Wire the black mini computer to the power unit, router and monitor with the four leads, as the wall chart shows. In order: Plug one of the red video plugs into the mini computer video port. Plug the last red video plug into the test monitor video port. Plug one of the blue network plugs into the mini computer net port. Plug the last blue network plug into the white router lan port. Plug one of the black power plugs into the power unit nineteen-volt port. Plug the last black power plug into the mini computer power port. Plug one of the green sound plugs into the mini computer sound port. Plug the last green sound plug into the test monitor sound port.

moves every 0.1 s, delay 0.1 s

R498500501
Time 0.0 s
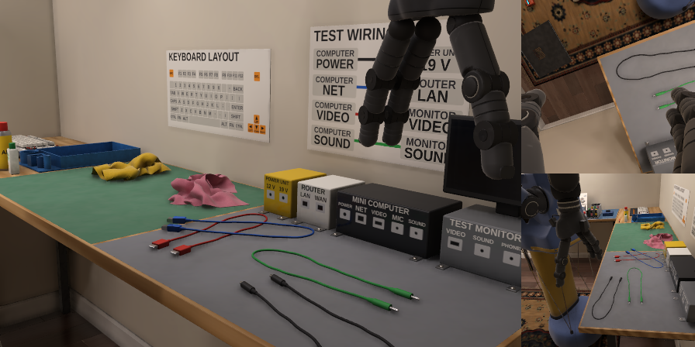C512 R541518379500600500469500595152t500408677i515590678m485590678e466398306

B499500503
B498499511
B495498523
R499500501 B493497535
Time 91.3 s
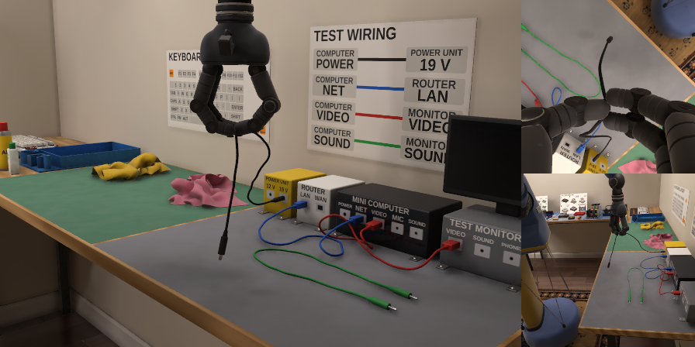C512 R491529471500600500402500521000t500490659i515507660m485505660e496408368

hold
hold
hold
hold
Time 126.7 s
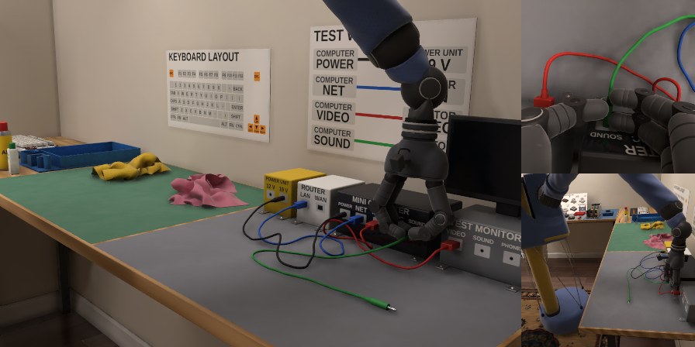C512 R567576479495600496429500570000t500489658i515511660m485512659e485419450

R500499501m500483491
Rt500513491i500489493m500489494
R499500500t500501497i500500497m500499498
Rt500493501i500506500m500506501
R499500499t500492501i500507500m500506501
R498499499t500492501i500507501m500506501
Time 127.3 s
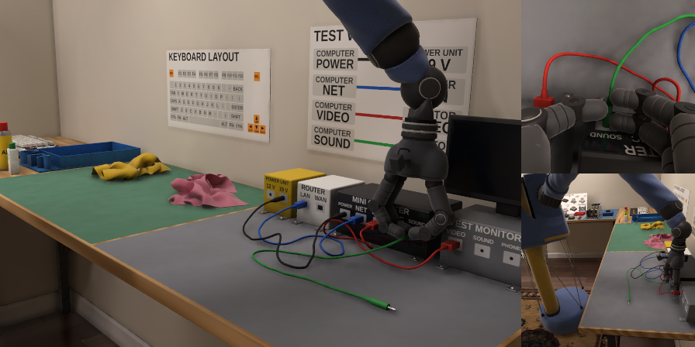C512 R567576479495600495429500570003t500487657i515512659m485513659e485419450

R498497499t500497501i500503501m500505501
R498495499
R498491499t500501500m500502500
R496487497500502500500m500500499
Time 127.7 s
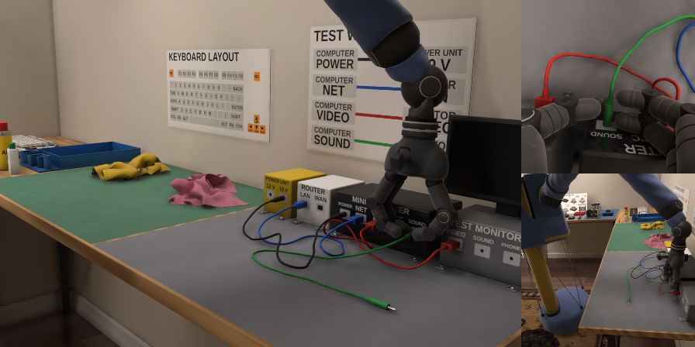C512 R567575479495600495429500571016t500480659i515518660m485519660e484418449

R492483489500511500500m500498500
R488481480501521500500t500497500i500502500m500501500
R486485473501527499500
R485493469501529499500e497495460
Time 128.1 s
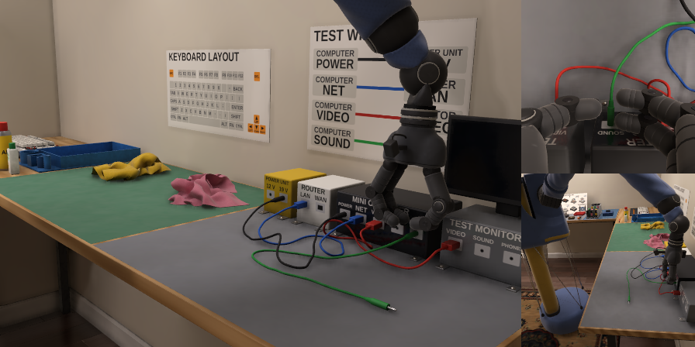C512 R565569475495600497441499581016t500480659i515518660m485519660e482413442

R484498468501530500500e497498460
R483500468501531500500e496499458
R482500467501532499500e494499457
R483499467500531499500
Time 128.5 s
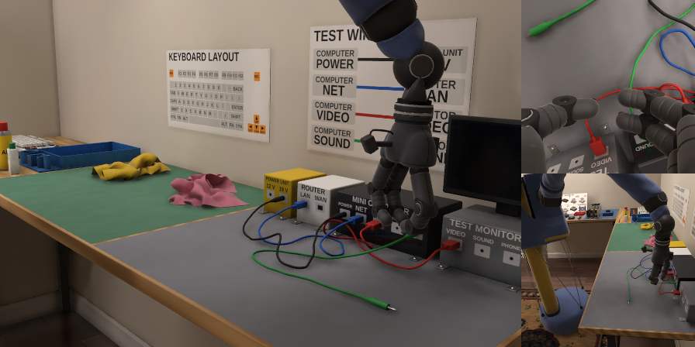C512 R558567463495600501481498598020t500478659i515520661m485520660e479410423

R483499467500531499500
R483501467500531499500
R482504467500531499500
R483505469500531499500e491500471
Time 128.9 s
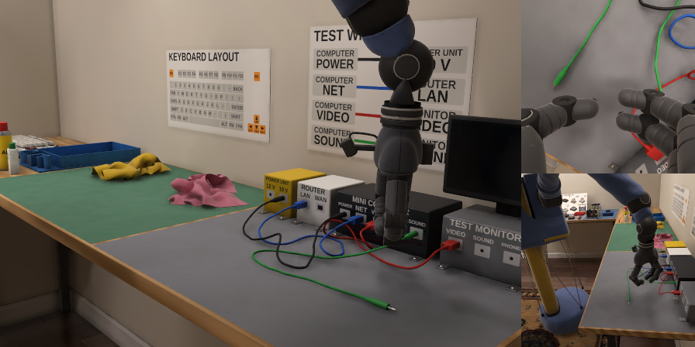C512 R551567449498600503526497596020t500478659i515520661m485520660e474409405

R485506471500528499500
R486506474499525499500
R489506481499519499500
R493504488500513500500
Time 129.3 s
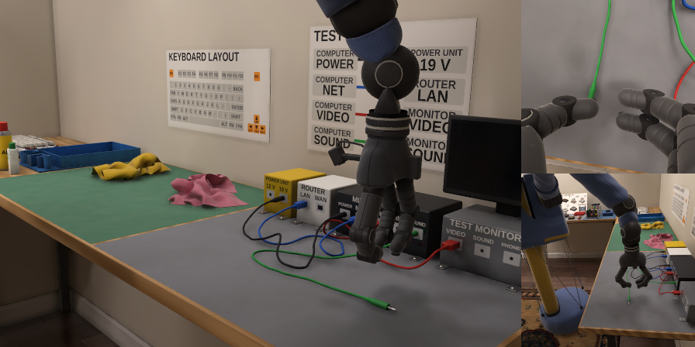C512 R545569437501600503562497578020t500478659i515520661m485520660e470409393

R496502494500506500500
hold
hold
hold
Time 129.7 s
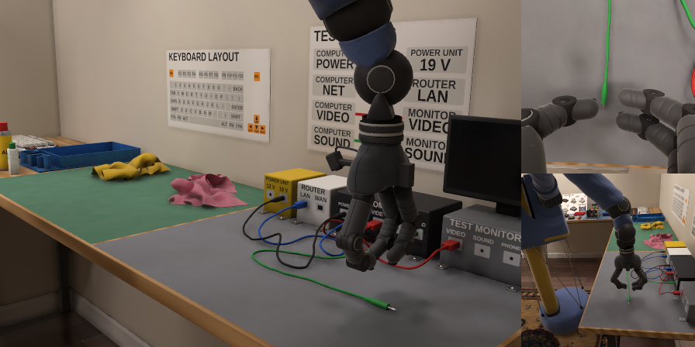C512 R543570434502600503571496570020t500478659i515520661m485520660e469409389

R498511498500498500500
R497523497500496499500
R497532497499495499500
R498533498t500501500i500499500
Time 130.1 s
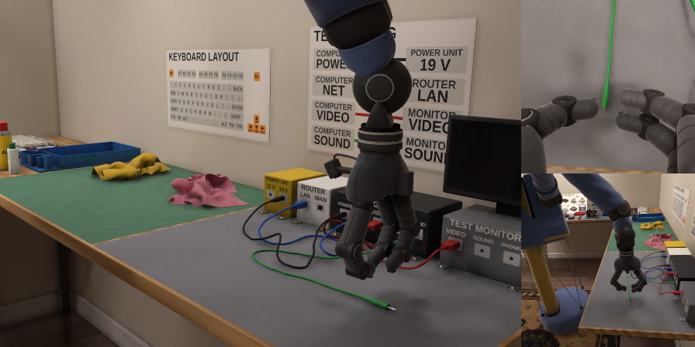C512 R542575434502600503569496572020t500478659i515520661m485521660e470412390

R498527499500498500500t500504499i500497499m500498499
R498518500t500501500i500499500m500499500
R498508499t500503499i500497499m500497499
Rt500499501i500501500m500499500
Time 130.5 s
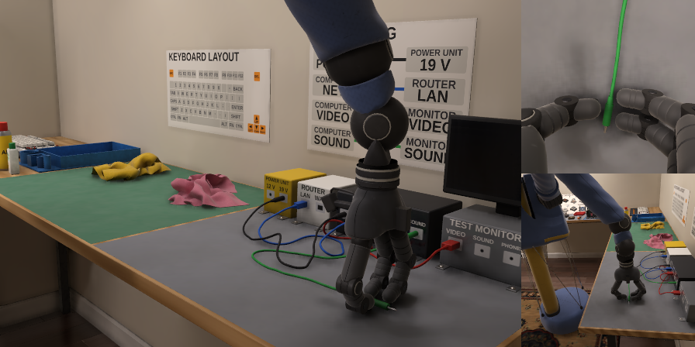C512 R542586433502600502567497574016t500481658i515518660m485520660e475419391

R499503500t500503501i500495500m500495500
hold
Rm500496501
Rt500502501i500496500m500496500
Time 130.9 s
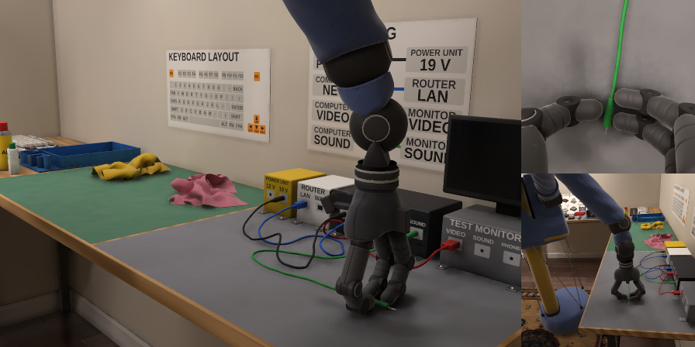C512 R542586433502600502567497574010t500483657i515515660m485516660e475419391

Rt500502501i500496500m500495500
Rt500503501i500496500
Rt500498501i500496500m500499500
Rt500499501i500500501
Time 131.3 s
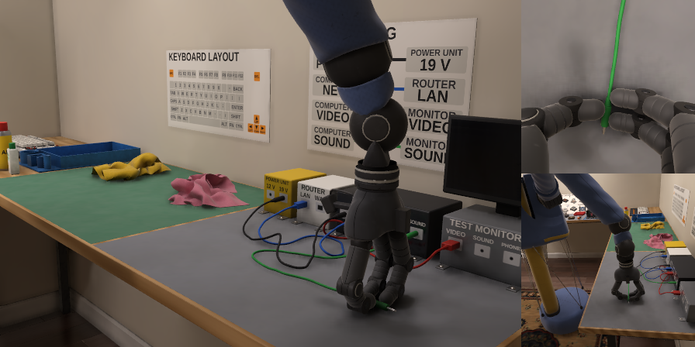C512 R542586433502600502567497574004t500485657i515511660m485512660e475419391

Rt500502499i500498499m500497499
hold
Rm500498499
Rt500502500
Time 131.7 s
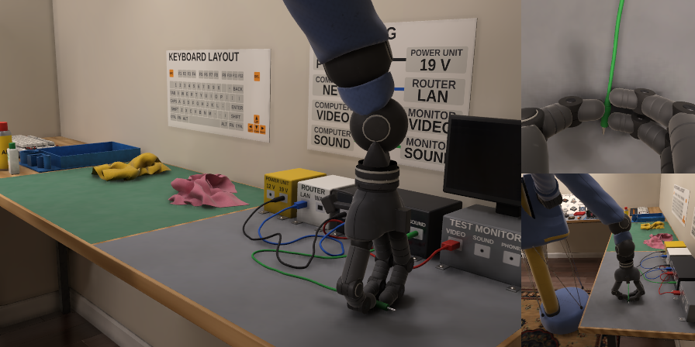C512 R542586433502600502567497574003t500485657i515510659m485511659e475419391

hold
hold
R499500500
hold
hold
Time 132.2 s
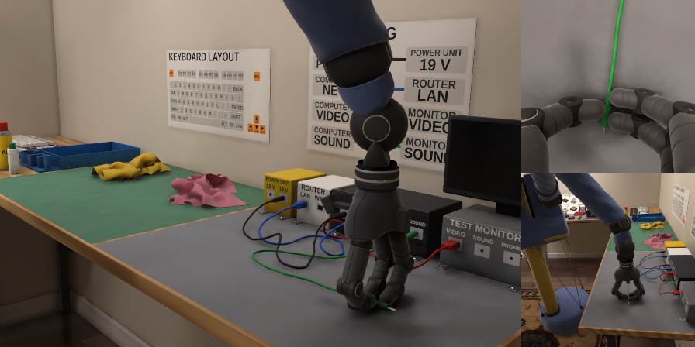C512 R542586433502600502567497574003t500485657i515511659m485511659e475419391

hold
hold
hold
R499500500
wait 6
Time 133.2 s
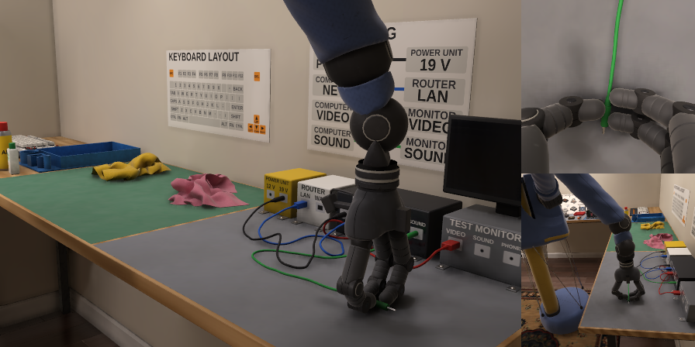C512 R542586433502600502567497574003t500485658i515511660m485511659e475419391

Rt500501500i500500499m500501500
Rt500496500i500505500m500505500
Rt500493501i500509500m500509500
Ri500509501m500508501
R499500499t500495502
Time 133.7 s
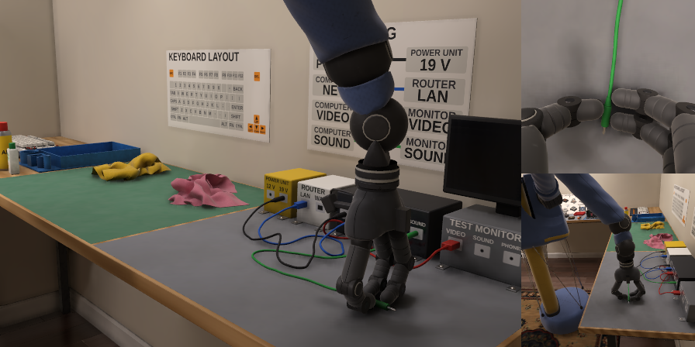C512 R542586433502600502567497574010t500482657i515515659m485515659e475419391

Rt500496501
Rt500496501m500501500
Rt500497501
R498503499
